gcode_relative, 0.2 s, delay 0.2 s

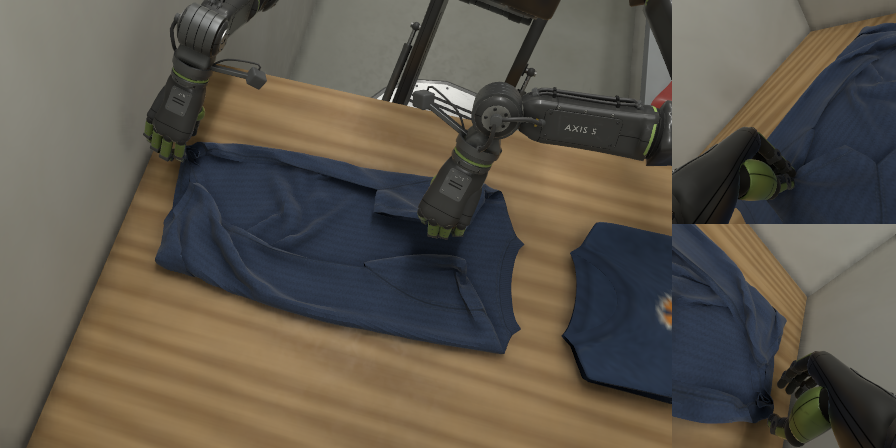R 531 -349 65, 0 -21 -98, 100 7 -1, 34, tips 15 22 124, 21 71 126, 4 71 126, -13 71 122, -28 74 109. L 485 101 99, 0 1 -100, -100 7 1, 0, tips 14 -40 126, 22 -50 126, 2 -48 126, -13 -47 122, -27 -49 109. Base. Camera 874 117 970, -33 -16 -93, -45 89 1

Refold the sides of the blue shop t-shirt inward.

T1 G91 G1 X0.0 Y0.0 Z0.0 A0.0 B0.0 C0.0 S34.3
T2 G91 G1 X12.5 Y1.2 Z-2.6 A0.1 B0.3 C0.4 S0.3
